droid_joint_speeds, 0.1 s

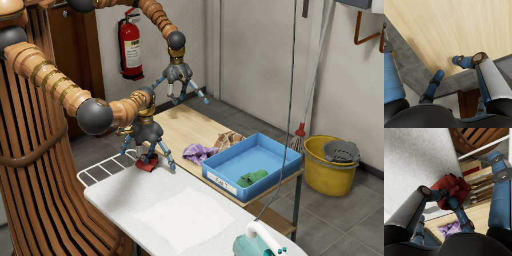R joints 25 75 -118 118 65 -73 15, 446 5 916, -3 0 -100, 10 100 0, 0, tips 0 -9 175, 116 0 177, 0 11 173, -116 0 177. L joints 92 77 -116 132 63 -81 127, 417 412 979, 0 0 -100, -15 -99 0, 34, tips 0 27 179, 146 0 157, 0 -27 179, -146 0 158. Torso joints 489. Base. Camera 1269 -1575 2124, -32 80 -52, 93 36 -2

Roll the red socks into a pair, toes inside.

[-0.02, -0.03, -0.01, -0.04, -0.02, 0.01, -0.01, 1.00, 0.000, 0.000, 0.000, 0.000, 0.000, 0.000, 0.000, 0.000, 0.000, 0.000, 0.000, 0.000, 0.00, 0.00, 0.00, 0.00, 0.00, 0.00, 0.00, 0.82, 0.000, 0.000, 0.000, 0.000, 0.000, 0.000, 0.000, 0.000, 0.000, 0.000, 0.000, 0.000, 0.000, 0.000, 0.000, 0.00]
